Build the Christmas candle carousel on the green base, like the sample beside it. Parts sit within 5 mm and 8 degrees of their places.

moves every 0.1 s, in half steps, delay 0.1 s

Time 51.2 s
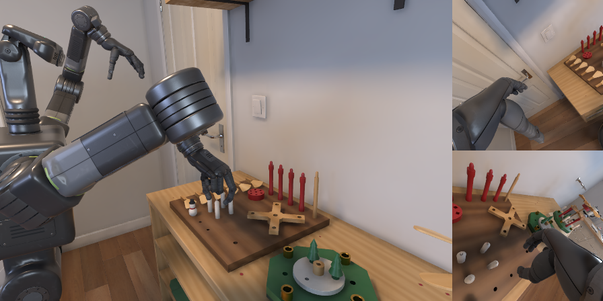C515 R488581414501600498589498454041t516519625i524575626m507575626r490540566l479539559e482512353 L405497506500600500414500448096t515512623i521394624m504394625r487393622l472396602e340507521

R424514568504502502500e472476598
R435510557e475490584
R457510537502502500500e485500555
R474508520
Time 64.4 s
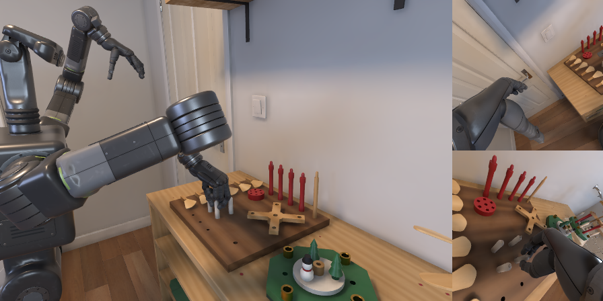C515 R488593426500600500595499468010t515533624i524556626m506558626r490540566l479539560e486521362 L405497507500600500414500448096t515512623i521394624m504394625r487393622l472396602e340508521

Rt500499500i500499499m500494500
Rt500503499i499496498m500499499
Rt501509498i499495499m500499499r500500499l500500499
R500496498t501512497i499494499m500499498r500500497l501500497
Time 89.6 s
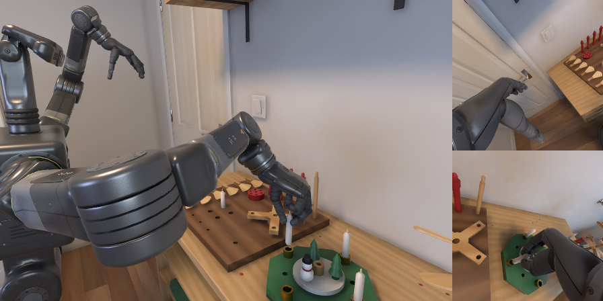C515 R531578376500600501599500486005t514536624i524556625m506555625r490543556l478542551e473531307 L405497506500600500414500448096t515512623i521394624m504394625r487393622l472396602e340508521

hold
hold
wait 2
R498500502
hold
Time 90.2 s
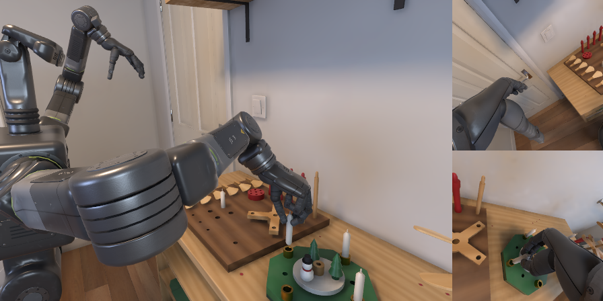C515 R531578377500600500599500486005t514536624i524556625m506555625r490543556l478542551e473531307 L405497506500600500414500448096t515512623i521394624m504394625r487393622l472396602e340508521

hold
hold
R498506500500502498500
R498514500
R498518500
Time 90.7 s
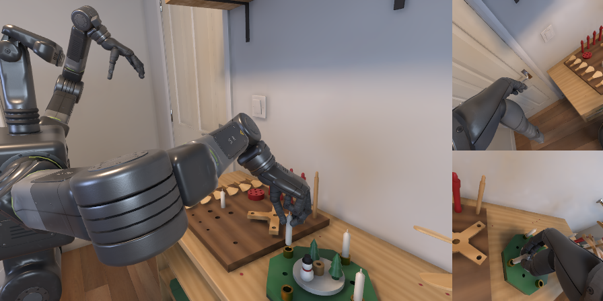C515 R530580377501600500599499485005t514536624i524556625m506555625r490543556l478542551e474532307 L405497506500600500414500448096t515512623i521394624m504394625r487393622l472396602e340508521

R500518500
R500520500
R500522500e500500500
R500522500
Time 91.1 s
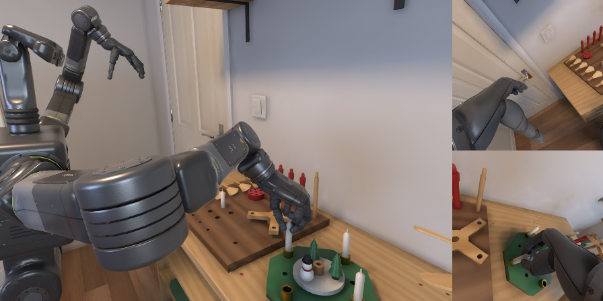C515 R531584377501600501599499485005t514536624i524556625m505555625r490543556l478542551e474533307 L405497506500600500414500448096t515512623i521394624m504394625r487393622l472396602e340508521

R498520500
R500514500502500500500
hold
R500502500500500500500
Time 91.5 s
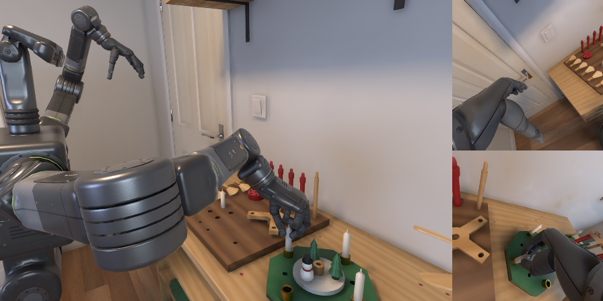C515 R531587377501600501599499485005t514536624i524556625m505555625r490543556l478542551e474533307 L405497506500600500414500448096t515512623i521394624m504394625r487393622l472396602e340508520

hold
Rt501508497i498495498m500497498
R500500500t500503499i499498499m500499499
R500498500t500499500i500501500m500501500
Rt500499500m500501500
Rt500498500i500502500m500502500
Rt500498500i500502500m500503500
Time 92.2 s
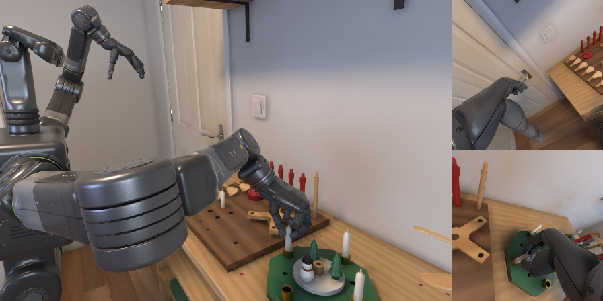C515 R531587377501600501599499485008t514534624i524557626m505557625r490543556l478542551e474533307 L405497506500600500414500448096t515512623i521394624m504394625r487393622l472396602e340508520

Rt500495500i500507500m500507501r500499501l500499501
Rt501490500i500511500m500512501r500499502l500500503
R498496500t501490500i500512500m500512500r500498506l500499504
R498486500m501508500r500499504l501497504
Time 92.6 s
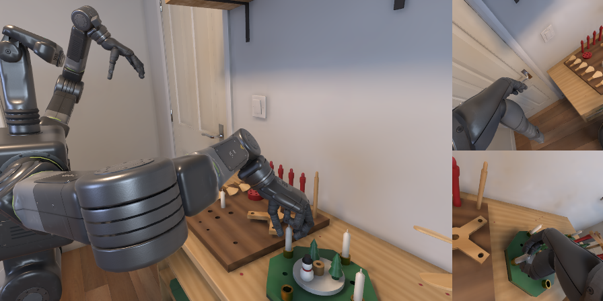C515 R531587377501600501599499485028t515525624i524568625m505568625r490542558l478541554e474533307 L405497506500600500414500448096t515512623i521394624m504394625r487393622l472396602e340508520

R498472500r500499506l501498505
R500456500r500499505
R498444504
R490446519l500500502
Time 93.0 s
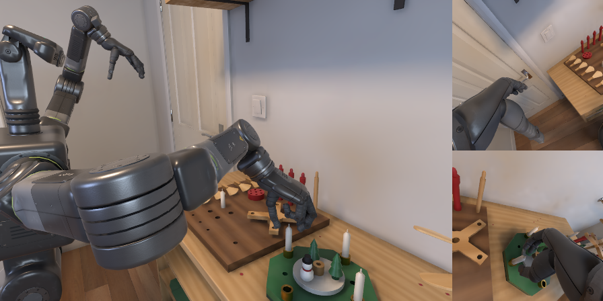C515 R531581377501600501599499485035t515522624i524572625m506571625r490540565l479539558e473532307 L405497506500600500414500448096t515512623i521394624m504394625r487393622l472396602e340508520

R481452539500502500500r500500501e510464529
R464470565500506500500
R453484586500510500500
R443502600498514502500
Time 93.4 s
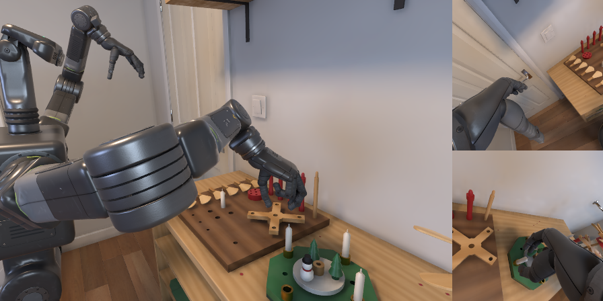C515 R524572389501600501598499481035t515522624i524572625m506572625r490540566l478539560e477524317 L405497506500600500414500448096t515512623i521394624m504394625r487393622l472396602e340508521

R443510600500518502500e531464605
R442520597500520500500e525466608
R442522593500520500500e521476614
R440522593500520502500e516486618
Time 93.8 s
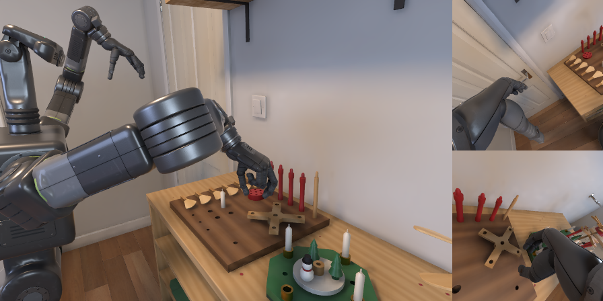C515 R514575407501600500595499470035t515522624i524572625m506572625r490540566l478539560e482518333 L405497506500600500414500448096t515512623i521394624m504394625r487393622l472396602e340508521

R440520595500520502500e508490621
R440520593500518502500e500496620
R438518593500516500500e492500618
R445514584500512500500e487504603
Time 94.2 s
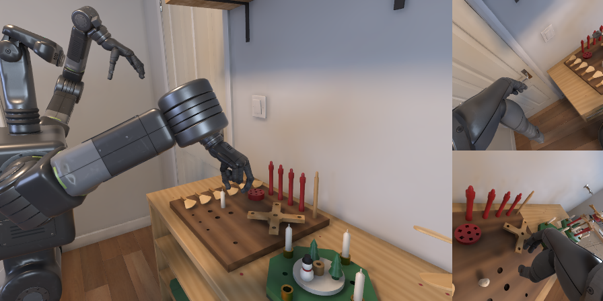C515 R502580427500600500590500457035t515522624i524572625m506572625r490540566l478539560e484516358 L405497507500600500414500448096t515512623i521394624m504394625r487393622l472396602e340508521

R452510572502508500500e485508589
R466508551e487506559
R477506530
R491502511
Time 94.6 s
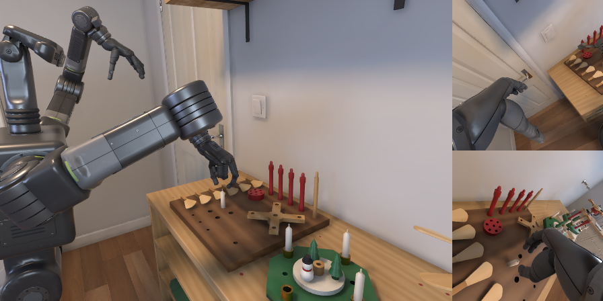C515 R492583442501600500588500452035t515522624i524572625m506572625r490540566l478539560e481517378 L405497507500600500414500448096t515512623i521394624m504394625r487393622l472396602e340507520

R498500500500500500500
hold
hold
hold
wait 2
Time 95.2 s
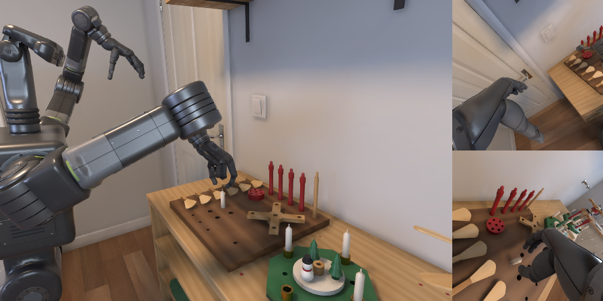C515 R492583443500600500588500452035t515522624i524572625m506572625r490540566l478539560e481517379 L405497507500600500414500448096t515512623i521394624m504394625r487393622l472396602e340508520

R501496494
hold
hold
hold
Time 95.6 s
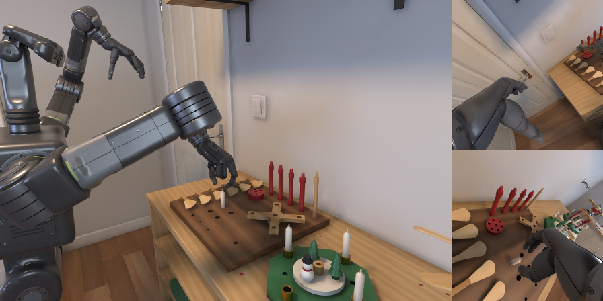C515 R492583442500600500588500452035t515522624i524572625m506572625r490540566l478539560e481517378 L405497507500600500414500448096t515512623i521394624m504394625r487393622l472396602e340508520

R498508498t500503500i500497500m500497500
R498518498500500502500t500505500i500495500m500495500
R498534498t500505500i500495500m500495500
R500542498t500505500i500494500m500495500
R498538496t500504500i500494500m500495500
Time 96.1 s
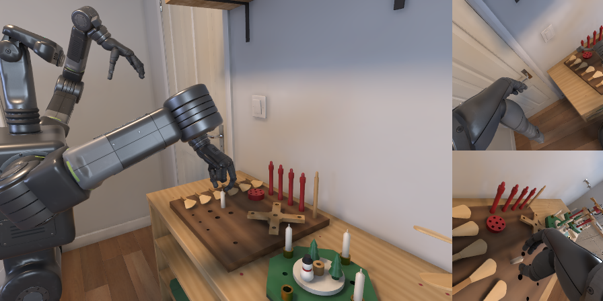C515 R492586442500600500588500452027t515526624i524568626m506567625r490540566l478539560e482519379 L405497507500600500414500448096t515512623i521394624m504394625r487393622l472396602e340508520

R498524496t500504500i500494500m500495500
R498510498t500504500i500494500m500494500
Rt500504500i500494500m500494500
R500498498t500504500i500494500m500494500
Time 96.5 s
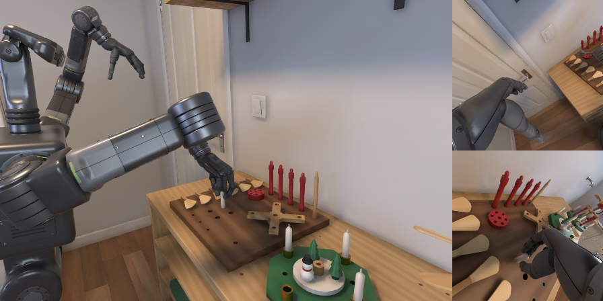C515 R492593442500600500588500452015t515531624i524561626m506561626r490540566l478539560e483523380 L405497507500600500414500448096t515512623i521394624m504394625r487393622l472396602e340508520

Rt500505500i499494500m500494500
Rt500500499m500494500
Rt500503499i499497499m500498499
Rt501508497i499497498m500498498r500500499l501500499
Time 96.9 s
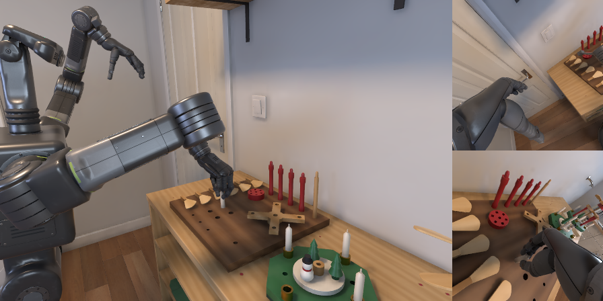C515 R492592442500600500588500452008t515532625i524555626m507554626r490540566l478539560e483523380 L405497507500600500414500448096t515512623i521394624m504394625r487393622l472396602e340508520

Rt501514496i499496498m499497497r500500497l501500497
Rt501514496i499495498
R498488498i499494498m499495498r500500497l501500497
R498476498t501511497r500500497l501500497
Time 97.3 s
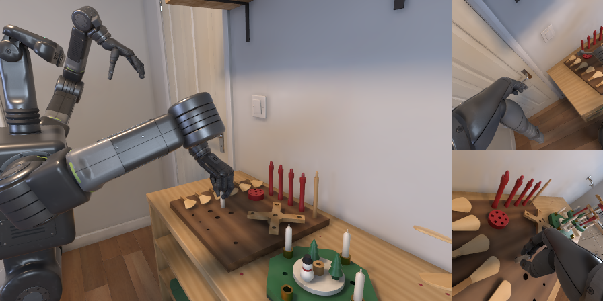C515 R492593442500600500588500452006t515535624i524555626m506555625r490540564l479539558e483523380 L405497507500600500414500448096t515512623i521394624m504394625r487393622l472396602e340508520

R500458496
R503446492m500495497r500500497l500500498
R508440477r500500497l500500498e490456471
R514444457e488444457
